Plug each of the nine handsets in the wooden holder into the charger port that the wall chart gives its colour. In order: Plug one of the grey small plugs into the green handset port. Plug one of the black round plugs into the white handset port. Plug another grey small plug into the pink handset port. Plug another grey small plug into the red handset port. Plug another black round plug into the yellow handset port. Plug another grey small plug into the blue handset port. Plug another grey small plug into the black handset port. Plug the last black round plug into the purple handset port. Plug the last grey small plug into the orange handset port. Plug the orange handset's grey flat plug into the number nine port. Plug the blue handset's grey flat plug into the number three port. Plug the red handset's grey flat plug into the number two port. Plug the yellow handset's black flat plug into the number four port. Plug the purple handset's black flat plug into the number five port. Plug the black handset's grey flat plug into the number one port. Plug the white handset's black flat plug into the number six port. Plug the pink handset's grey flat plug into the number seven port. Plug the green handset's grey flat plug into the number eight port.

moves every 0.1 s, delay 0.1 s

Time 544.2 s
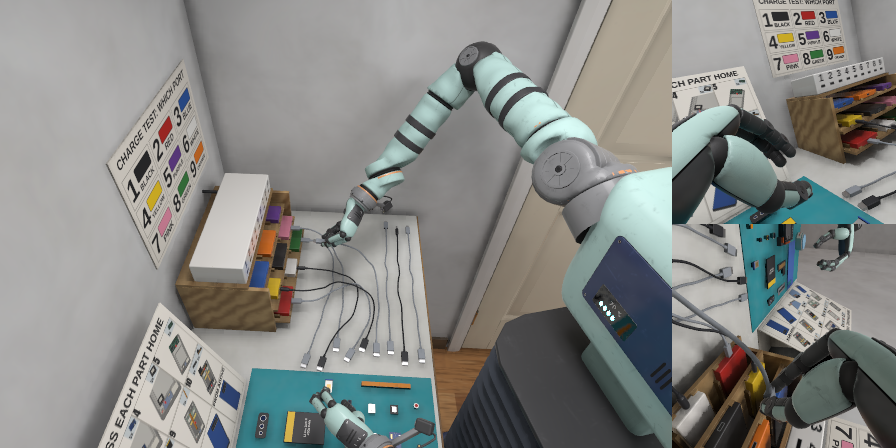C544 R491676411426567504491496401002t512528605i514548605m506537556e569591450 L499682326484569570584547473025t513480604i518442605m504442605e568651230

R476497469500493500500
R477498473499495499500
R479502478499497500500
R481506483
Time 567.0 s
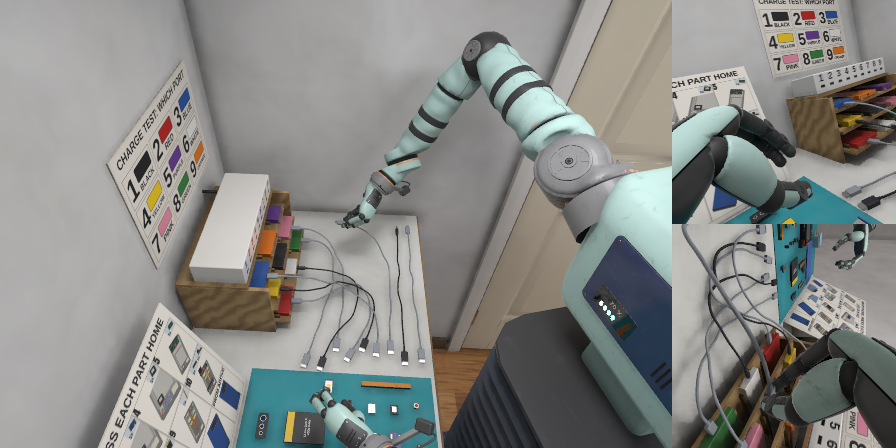C544 R503683433429570511485500401002t513529605i513549606m506537556e570588449 L499682326484569570584547473025t513480604i518442605m504442605e568650230

R468509475500490500500e468516489
R469509478500492500500
R472508483500495500500t501507498i501494498m500500501
R477508488500497500500t501508498i501493498
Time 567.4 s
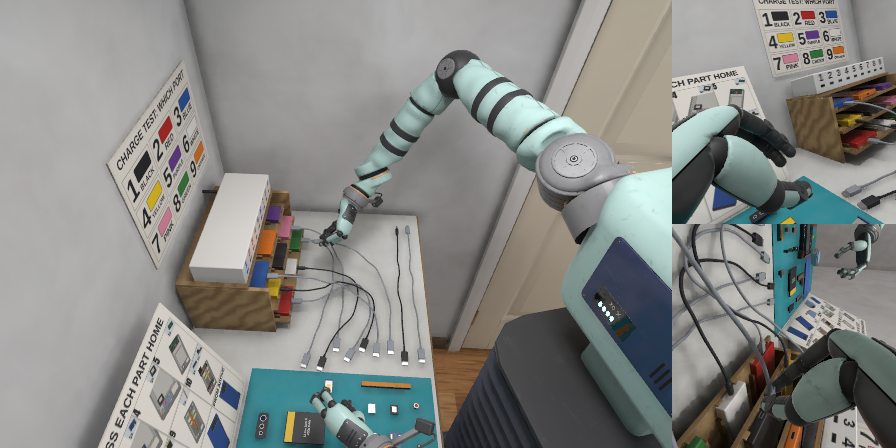C544 R489688423429571500498499400002t513529605i513549606m506537556e557595445 L499682325484569570584547473025t513480604i518442605m504442605e568651230

R481509491t501509497i501492497m500500499
R484508494
R487506495t501510497i502490497m500500498
R491504496m500500498
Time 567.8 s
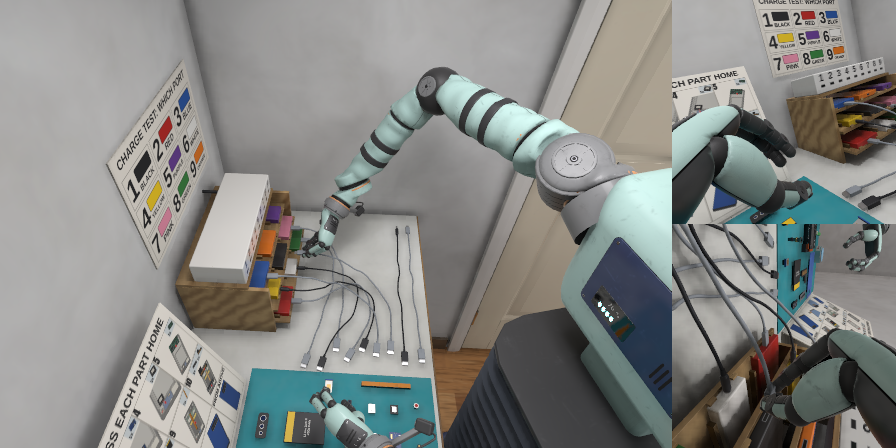C544 R480692419429571499500499400001t514529605i513549606m506537556e550600441 L499682325484569570584547473025t513480604i518442605m504442605e568651230

R495503497t500506498i501493498
Rt500505499i500494498m499500500
R501499499m500500502
hold
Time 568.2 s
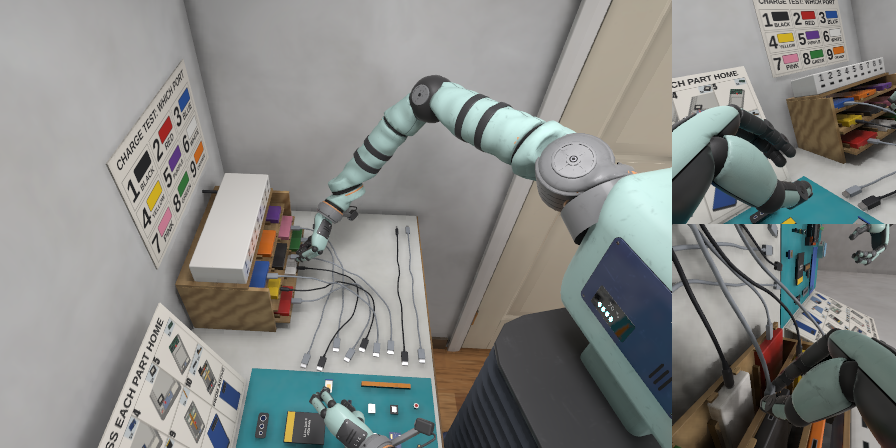C544 R478694419429571499500499400002t513529605i513549606m505537554e549602440 L499682325484569570584547473025t513480604i518442605m504442605e568651230

hold
R500498500
R498498500
R497498499
